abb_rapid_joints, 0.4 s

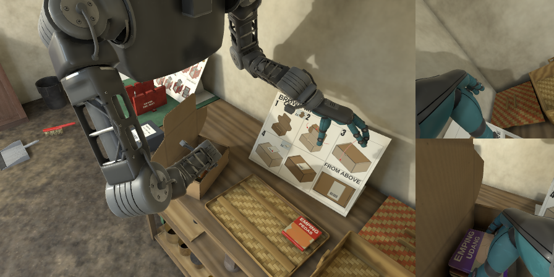R joints 37 12 -120 93 65 -28 -9, 7 86 66, -46 -10 -88, -20 98 0, 55, tips 16 -1 125, 14 94 126, 7 45 63, -10 43 56. L joints -21 30 -17 135 -25 -65 53, 432 252 302, 36 11 -93, -90 -24 -37, 96, tips 15 12 123, 21 -106 124, 4 -106 125, -13 -107 122. Torso joints 754. Base. Camera 562 -467 832, -52 57 -64, 74 67 0
T_ROB_R: MoveAbsJ [37.1,12.2,-120.0,92.8,65.0,-28.1,-8.6], vmax, fine, tool0;
T_ROB_R: g_MoveTo 54.8;
T_ROB_R: Set_thumb [15.8,-0.5,124.8];
T_ROB_R: Set_index [14.1,93.8,125.6];
T_ROB_R: Set_middle [6.6,44.7,62.9];
T_ROB_R: Set_ring [-10.3,42.8,55.7];
T_ROB_L: MoveAbsJ [-20.5,30.0,-17.1,134.7,-24.6,-64.6,53.2], vmax, fine, tool0;
T_ROB_L: g_MoveTo 96.0;
T_ROB_L: Set_thumb [15.1,12.0,123.1];
T_ROB_L: Set_index [21.1,-105.7,124.2];
T_ROB_L: Set_middle [4.0,-106.2,125.3];
T_ROB_L: Set_ring [-12.5,-106.9,121.6];
Set_torso [753.9];
Set_base [0.0,0.0,0.0];

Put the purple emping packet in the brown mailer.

T_ROB_R: MoveAbsJ [33.3,12.5,-117.3,88.9,67.3,-28.8,-14.8], vmax, fine, tool0;
T_ROB_R: g_MoveTo 39.8;
T_ROB_R: Set_thumb [16.1,16.5,125.0];
T_ROB_R: Set_index [15.9,77.5,126.4];
T_ROB_R: Set_middle [6.6,44.7,62.8];
T_ROB_L: MoveAbsJ [-20.6,30.0,-17.0,134.7,-24.5,-64.5,53.2], vmax, fine, tool0;
T_ROB_L: Set_thumb [15.0,11.9,123.1];
T_ROB_L: Set_index [21.1,-105.6,124.2];
T_ROB_L: Set_ring [-12.6,-106.9,121.5];
Set_base [0.1,0.0,0.0];
